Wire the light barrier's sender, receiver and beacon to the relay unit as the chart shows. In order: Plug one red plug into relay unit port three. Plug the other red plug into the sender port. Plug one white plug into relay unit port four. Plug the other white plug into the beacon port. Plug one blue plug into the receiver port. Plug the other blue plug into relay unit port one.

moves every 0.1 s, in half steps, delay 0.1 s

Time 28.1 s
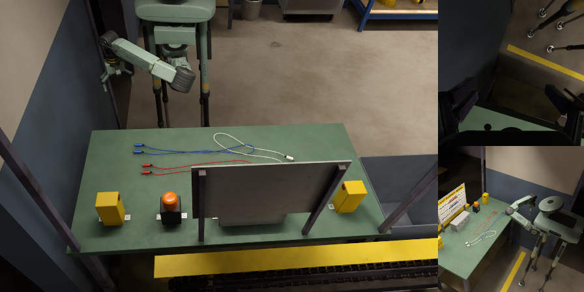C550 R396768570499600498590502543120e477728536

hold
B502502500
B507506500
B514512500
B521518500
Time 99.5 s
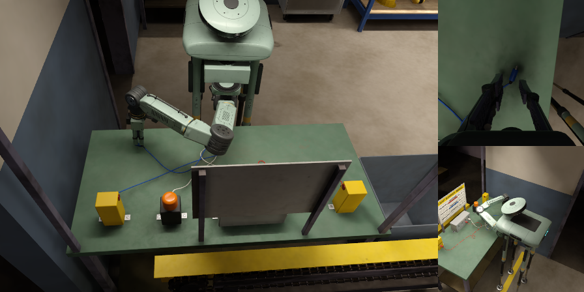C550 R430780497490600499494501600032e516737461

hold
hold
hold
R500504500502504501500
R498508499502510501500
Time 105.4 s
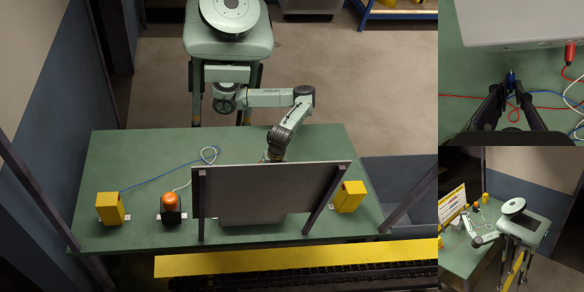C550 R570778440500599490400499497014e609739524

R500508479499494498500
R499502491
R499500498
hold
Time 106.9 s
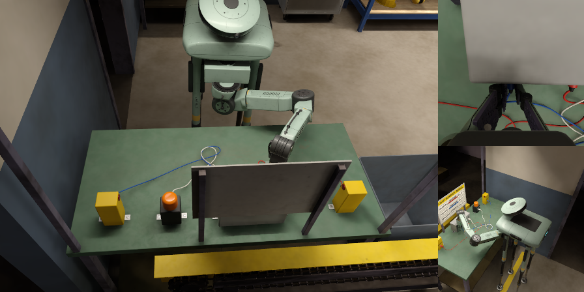C550 R571779433500600492400500490014e607739518

R502502480
R501502482
hold
hold
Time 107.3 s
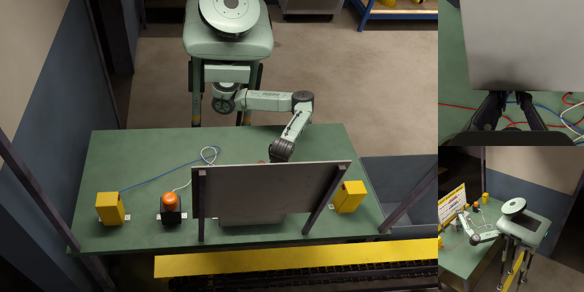C550 R571779432501600492400500491014e607739516

R499502496
R499502502
hold
R499500502
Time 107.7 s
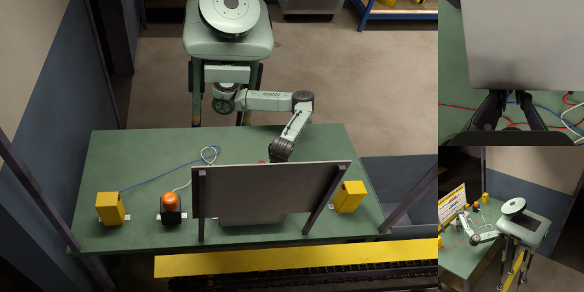C550 R571780432501600491400500490014e607739517

hold
hold
R500500500500500500518
hold
R499494502
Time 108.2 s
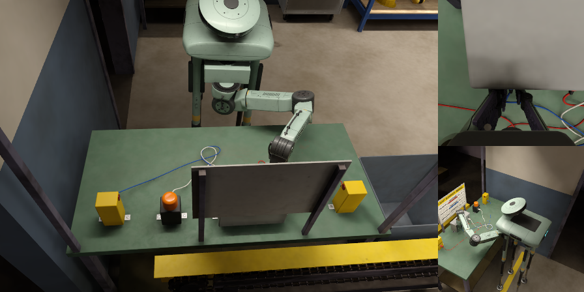C550 R571780432501600490400500490017e607739518

R500486506
R500474515496500501500e502486520
R497466522492500500500e505482533
R496456532484500499500
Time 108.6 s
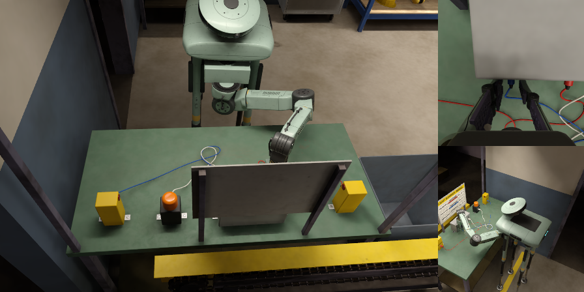C550 R571775435501599487400499490032e608737521

R497450539478500497500
R499450544471500498500
R497452545465500498500
R496454547463500497500
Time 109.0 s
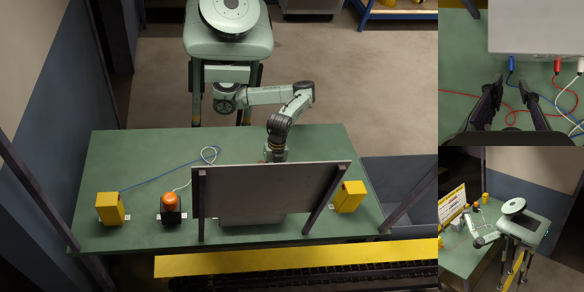C550 R570766442502596471400500490032e610736532

R497454545463500497500e510518591
R497456543463500497500e505524585
R497458543463500497500
R497464537470500497500
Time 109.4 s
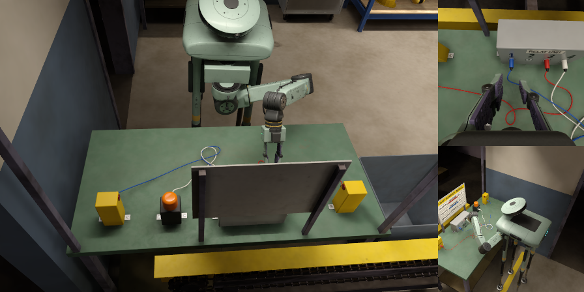C550 R569755453505582443400500490032e613743555

R499470531476500497500
R498480520484500499500
R498488512489500501500
R501494504
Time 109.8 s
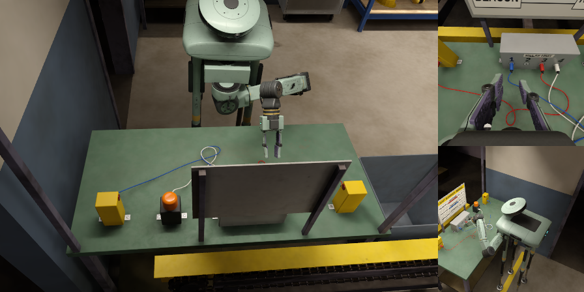C550 R569751458506574433400500490032e613748562

R502498501500500500500
R500500500
hold
hold
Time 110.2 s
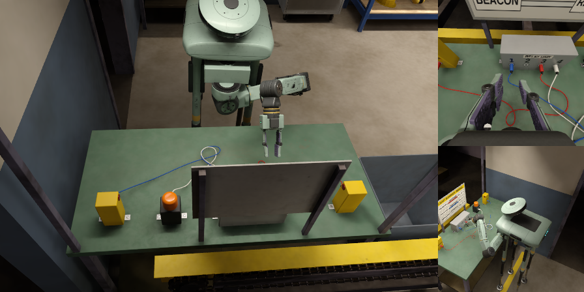C550 R569750458506573432400499490032e613748563

hold
hold
hold
hold
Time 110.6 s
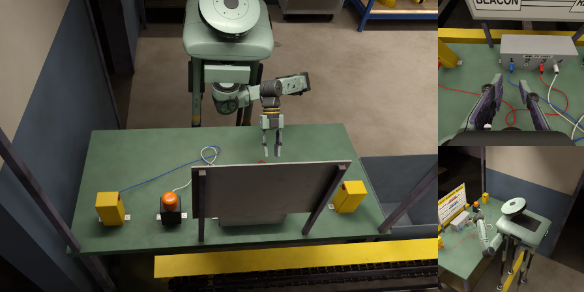C550 R569750458506573432400499490032e613748563

hold
hold
hold
hold
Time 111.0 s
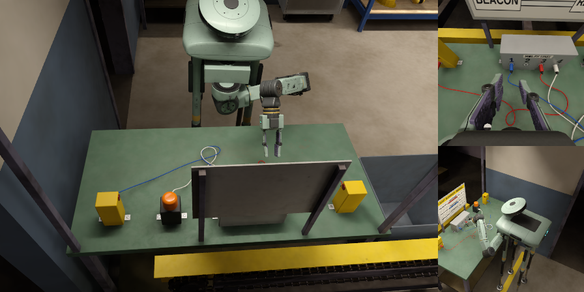C550 R569750458506573432400499490032e613748563

done
